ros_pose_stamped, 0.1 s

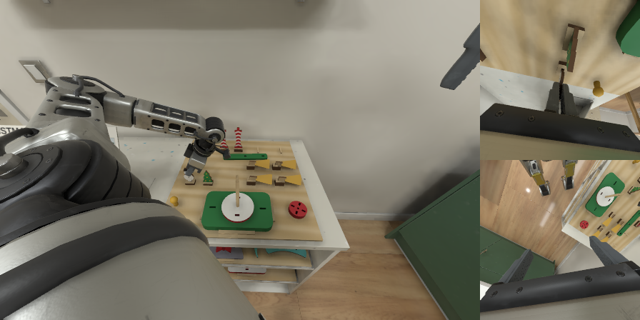R 341 -21 462, 0 0 -100, 0 100 0, 110. L 248 484 73, -36 38 -85, -72 -70 -1, 5. Base. Head 46 42. Camera 98 60 498, 52 54 -67, 72 -69 0
right_pose: {position: {x: 0.3410, y: -0.0208, z: 0.4622}, orientation: {x: 0.000, y: 1.000, z: 0.000, w: 0.000}}
right_gripper: {position: 0.1100}
left_pose: {position: {x: 0.2484, y: 0.4840, z: 0.0732}, orientation: {x: -0.887, y: 0.373, z: 0.251, w: 0.109}}
left_gripper: {position: 0.0054}
base: {forward: 0.0000, left: 0.0000, turn_left: 0.000}
head: {pan: 0.804, tilt: 0.732}

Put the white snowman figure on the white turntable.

right_pose: {position: {x: 0.3408, y: -0.0209, z: 0.4623}, orientation: {x: 0.000, y: 1.000, z: 0.000, w: 0.000}}
left_pose: {position: {x: 0.2452, y: 0.4560, z: 0.0992}, orientation: {x: -0.888, y: 0.373, z: 0.244, w: 0.109}}
left_gripper: {position: 0.0000}
head: {pan: 0.803, tilt: 0.731}
